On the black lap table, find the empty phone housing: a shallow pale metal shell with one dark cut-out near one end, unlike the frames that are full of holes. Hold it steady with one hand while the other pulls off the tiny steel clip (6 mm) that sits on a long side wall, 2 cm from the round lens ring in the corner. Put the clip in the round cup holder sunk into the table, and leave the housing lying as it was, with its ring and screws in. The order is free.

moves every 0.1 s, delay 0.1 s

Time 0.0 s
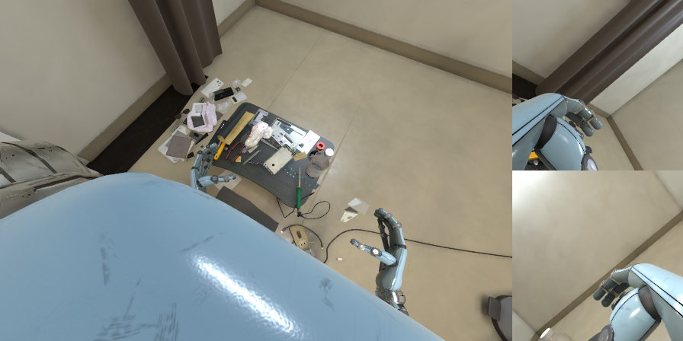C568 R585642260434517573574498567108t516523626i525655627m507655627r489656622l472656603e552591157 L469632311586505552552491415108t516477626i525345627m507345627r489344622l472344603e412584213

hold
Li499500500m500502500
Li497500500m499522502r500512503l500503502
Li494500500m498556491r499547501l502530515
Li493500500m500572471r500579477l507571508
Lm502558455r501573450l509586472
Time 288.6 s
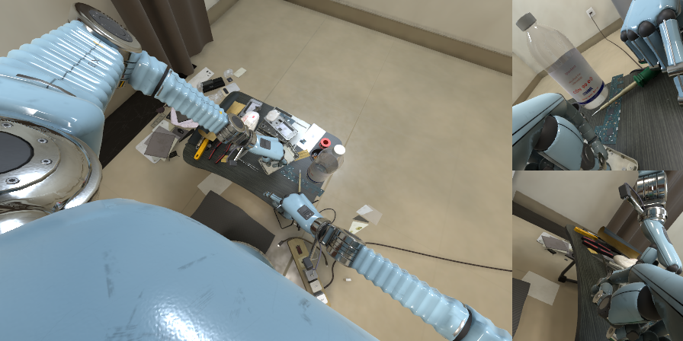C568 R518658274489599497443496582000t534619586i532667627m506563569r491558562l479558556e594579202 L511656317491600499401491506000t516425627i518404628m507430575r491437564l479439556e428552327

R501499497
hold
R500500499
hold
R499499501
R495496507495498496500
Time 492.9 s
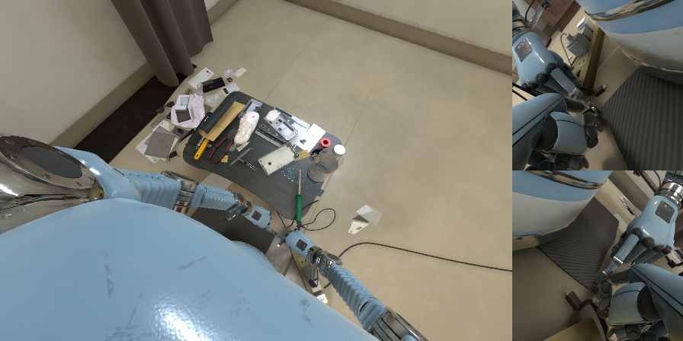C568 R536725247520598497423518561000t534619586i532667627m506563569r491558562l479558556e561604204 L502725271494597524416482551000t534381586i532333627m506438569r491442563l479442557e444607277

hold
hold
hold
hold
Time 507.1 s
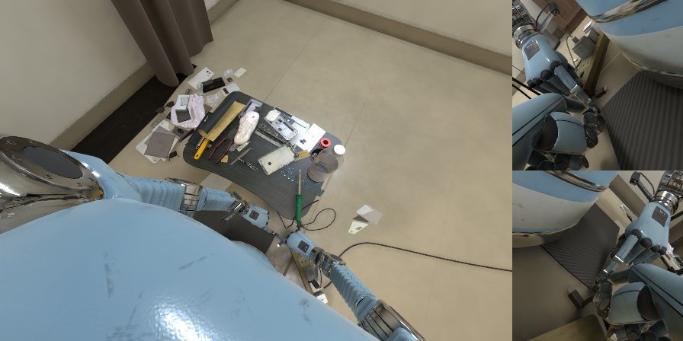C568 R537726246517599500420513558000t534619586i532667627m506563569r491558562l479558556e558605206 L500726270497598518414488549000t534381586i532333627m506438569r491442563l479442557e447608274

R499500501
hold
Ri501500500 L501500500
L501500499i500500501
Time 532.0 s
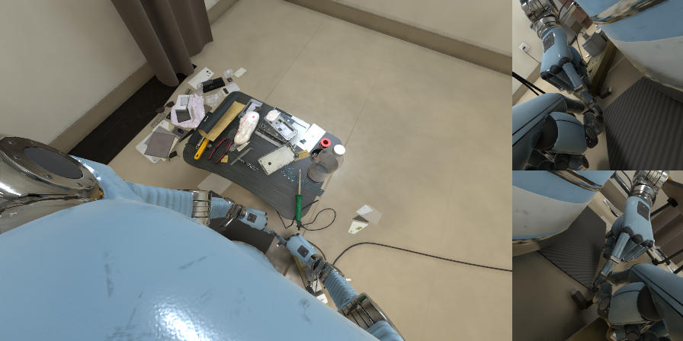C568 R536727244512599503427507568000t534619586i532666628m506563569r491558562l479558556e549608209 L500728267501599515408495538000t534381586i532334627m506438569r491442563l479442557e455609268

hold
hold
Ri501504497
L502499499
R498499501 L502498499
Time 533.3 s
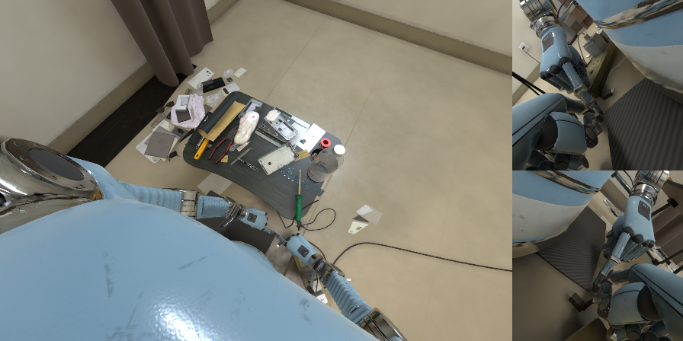C568 R536726244512599502427507568000t534619586i532667627m506563568r491558562l479558556e554607202 L500726267500599515408494538000t534381586i532333627m506438569r491442563l479442557e446609268

R499496501 L502496499
L502497499i500495497
hold
hold
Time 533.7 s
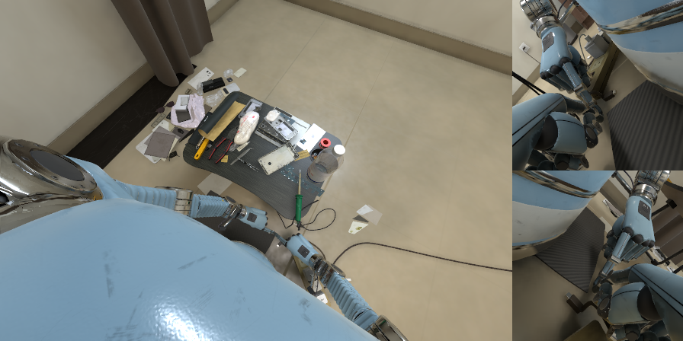C568 R536725244512599502427507568000t534619586i532667627m506563569r491558562l479558556e556606200 L500725267500599515408494538000t534381586i532333627m506438569r491442563l479442557e443608269

R498498501 L501498498
R498497501 L501497498
R498496501 L502495498
R498494500 L502494499
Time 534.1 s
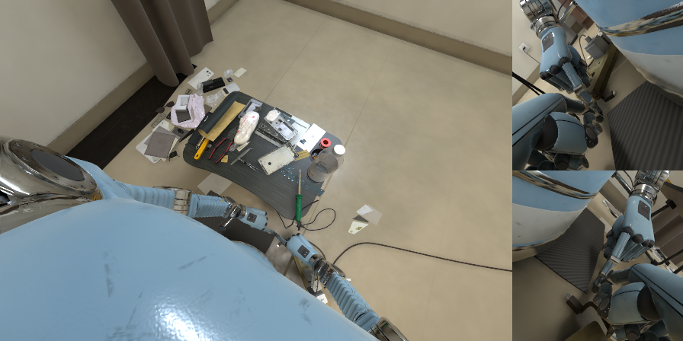C568 R536724244512599503427507568000t534619586i532667627m506563569r491558562l479558556e557606199 L500724267500599515408494538000t534381586i532333627m506438569r491442563l479442557e442608269

R497493500500501500500 L501493499
R497492499 L501492498i500496496
R497491499501501501500i501505498 L501490497500501499500
R497490498 L501489497
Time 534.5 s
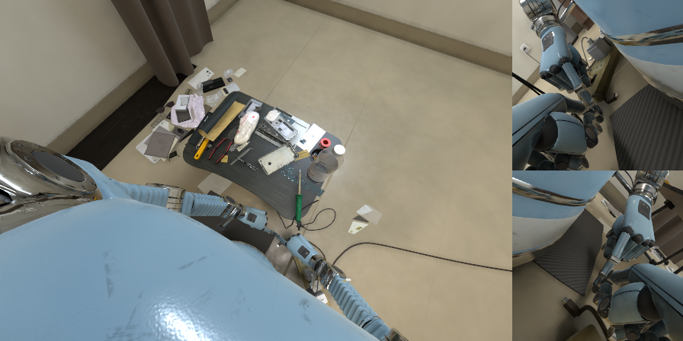C568 R535722244513599502428508569000t534619586i532667627m506563569r491558562l479558556e560604195 L500722267500599515408494538000t534381586i532334627m506438569r491442563l479442557e437607271

R497490498 L500489497499501499500i500496498
R496490498i501506496 L500490497i500497498
R496490497500501500500 L500490496
R496490498 L500489496500501499500i500496498
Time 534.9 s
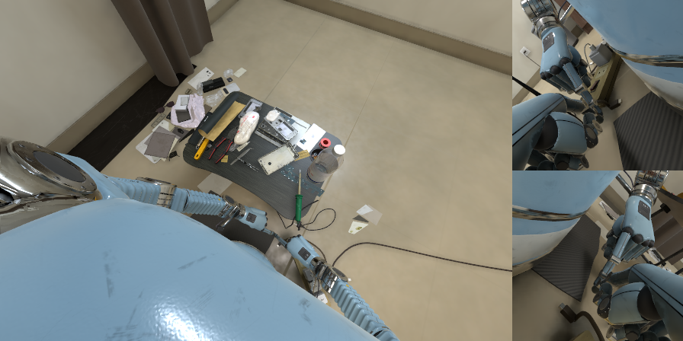C568 R535718242512599502428507569000t534619586i532668628m506563569r491558562l479558556e564602190 L499718266500599515408495540000t534381586i531335627m506438569r491442563l479442557e431605274

R497490498 L500490497i500496498
R497491498501501501500i501505496 L500492497
R497493498 L500493497i501494497
R497494500i502506495 L501494497499501500500
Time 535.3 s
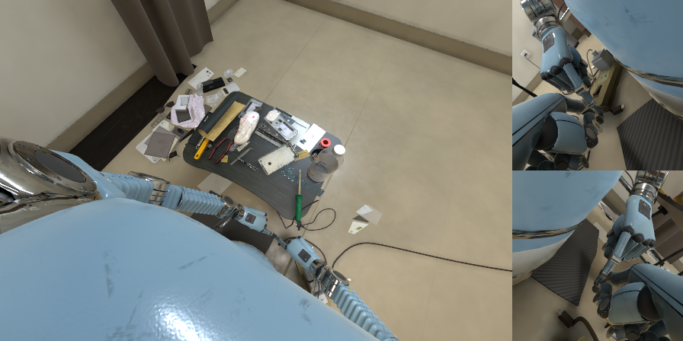C568 R534714241513599502430508571000t534619586i532669627m506563569r491558562l479558556e567599185 L499714265501599515409495541000t534381586i531336628m506438569r491442563l479442557e427604276

R498495500i501504496 L501496498i501494497
R498496500i501503497 L501496498i502492496
hold
Ri501503498
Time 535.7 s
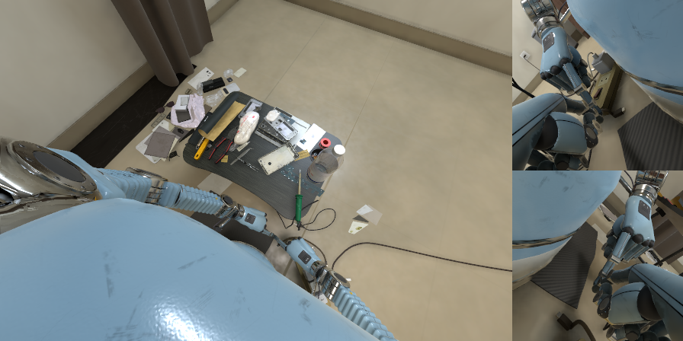C568 R533712240513599502430507571000t534619586i532667626m506563569r491558562l479558556e568598184 L499712265501599515409495541000t534381586i532334627m506438569r491442563l479442557e426603278

Li501492495
Ri500503498 Li501492494
Ri500503498
Ri500503498 Li501494495
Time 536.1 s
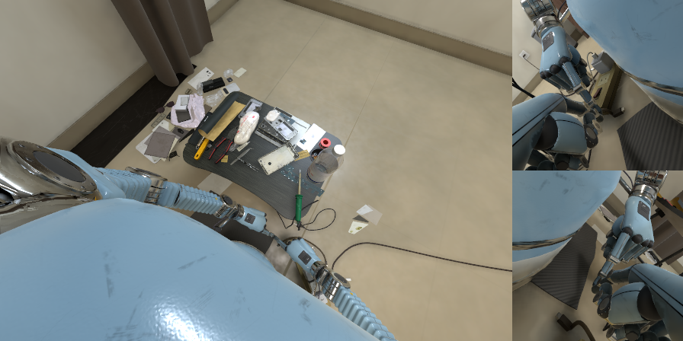C568 R533712240512599503430507571000t534619586i532666627m506563569r491558562l479558556e568598184 L498712265500599515409494541000t534381586i532332627m506438569r491442563l479442557e425602278

Ri500505498
Li501495496
R498499501i500504498 L502497498i500496497
R498497501500501500500i501505497 L502496498
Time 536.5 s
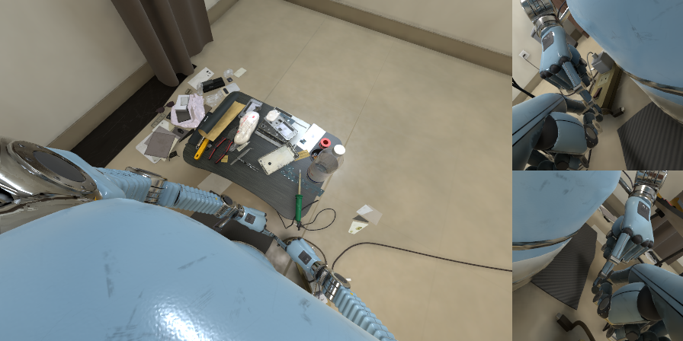C568 R533712240512599503430507571000t534619586i532666628m506563569r491558562l479558556e568598184 L498712265500599515409494541000t534381586i532332627m506438569r491442563l479442557e425602278

R498495500i501505497 L501494497
R497494500500501500500 L501493497500501499500
R497493499i501505497 L501492497i501495497
R497491499500501500500 L501490497499501499500
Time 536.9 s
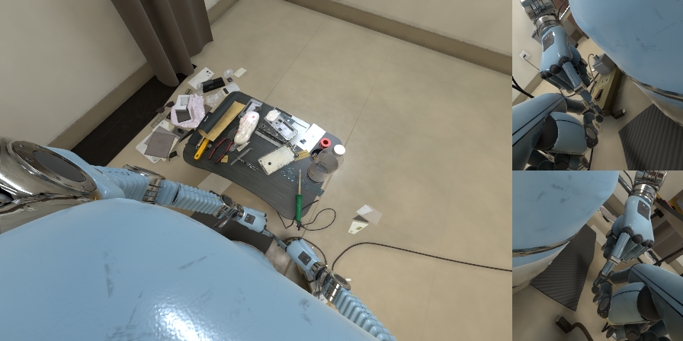C568 R533710240512599502430507571000t534619586i532666628m506563569r491558562l479558556e569597182 L498711264501599515409494542000t534381586i532333627m506438569r491442563l479442557e424602279

R496489498 L501488497499501499500
R496487498501502501500 L501487497499502499500i501495496
R497487498i501506496 L501486497
R497487499500501500500i501506496 L501486497
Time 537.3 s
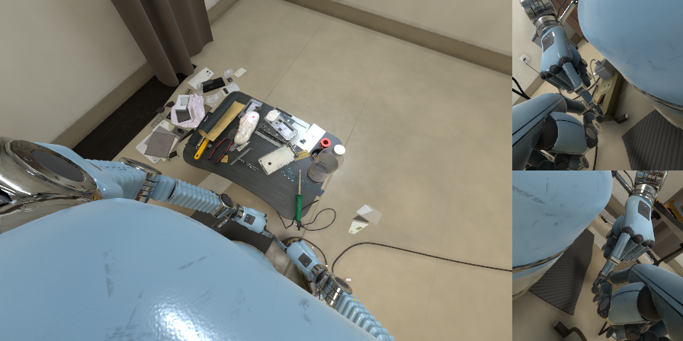C568 R532706238512599502432507573000t534619586i532666628m506563569r491558562l479558556e571594178 L498706264501599515410494543000t534381586i532333627m506438569r491442563l479442557e422599283

R497486499500501500500 L501486497499501500500
R497486499 L501486497
R497486500 L501486497500501499500
R497486500 L501486497
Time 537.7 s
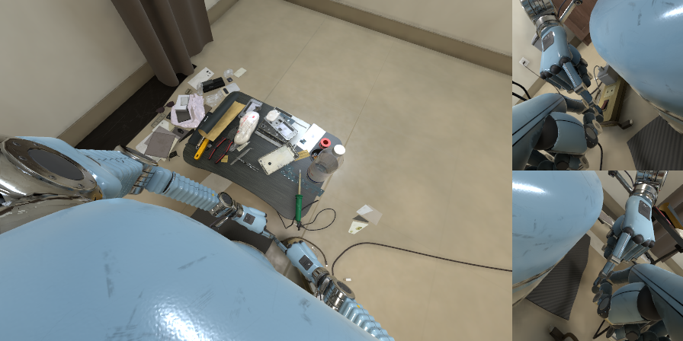C568 R532700237513599502433508574000t534619586i532667627m506563569r491558562l479558556e574591175 L498701263501599515411494544000t534381586i532334627m506438569r491442563l479442557e420596288

R497486500501501501500 L501486498499501499500i500495497
R497486500i501506496 L501485498
R498486500 L502485498
R498487500 L502486498
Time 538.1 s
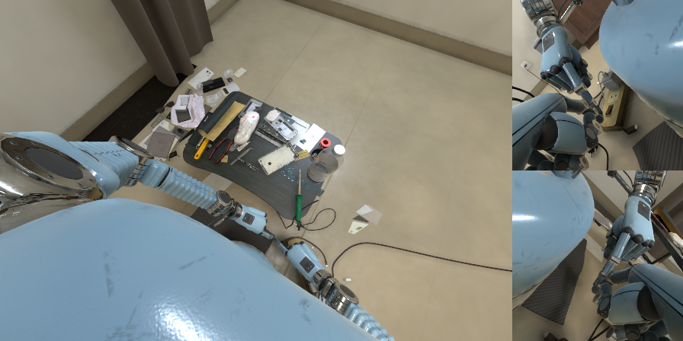C568 R531695237513599502433507574000t534619586i532667627m506563569r491558562l479558556e576587173 L498695263502599515411495545000t534381586i532334627m506438569r491442563l479442557e418592293

R498488501 L501487498i501494497
R498488501 L501488498
R498490501 L501490498i501493496
R498492501 L501492498
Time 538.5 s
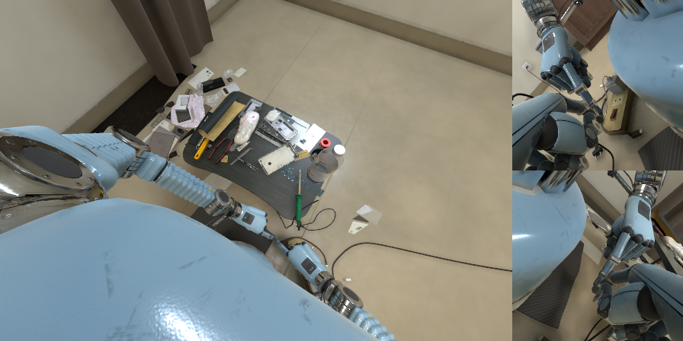C568 R531690237513599502433507574000t534619586i532666627m506563569r491558562l479558556e579584171 L498690263502599515411495545000t534381586i532334628m506438569r491442563l479442557e417589296

R498494501 L502493498
R498495501 L502495498
L502496498
hold
